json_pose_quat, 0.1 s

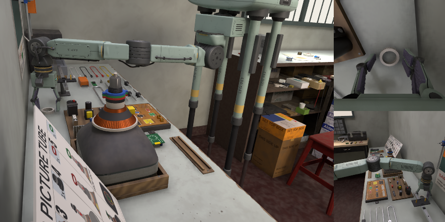R 842 -325 783, 0 0 -100, 81 -59 0, 69. Base. Camera 1225 697 1209, -68 -63 -38, -70 71 8
{"arm": {"position": [0.842, -0.325, 0.783], "rotation": [0.000, -0.892, -0.452, 0.001], "gripper": 0.069}, "base": [0.000, 0.000, 0.000]}

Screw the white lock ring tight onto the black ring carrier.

{"arm": {"position": [0.842, -0.326, 0.782], "gripper": 0.043}}
